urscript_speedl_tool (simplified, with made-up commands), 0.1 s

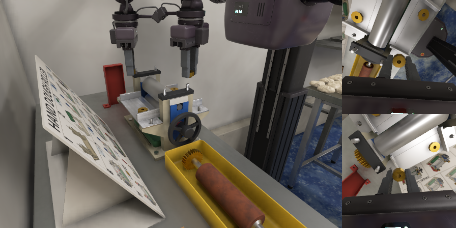R -121 184 631, 0 100 0, 6 0 -100, 26. L 49 176 581, 1 100 0, 60 0 80, 26. Base. Camera 391, 0 47 88, 100 1 0

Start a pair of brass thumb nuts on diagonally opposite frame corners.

right: speedl(in_tool([0.012, -0.027, -0.022, 0.00, 0.01, -1.91]), a=5)
right: rq_move(213)
left: speedl(in_tool([-0.017, -0.037, -0.024, 0.03, 0.02, -1.09]), a=5)
left: rq_move(213)
set_base([0.000, 0.000, 0.00])
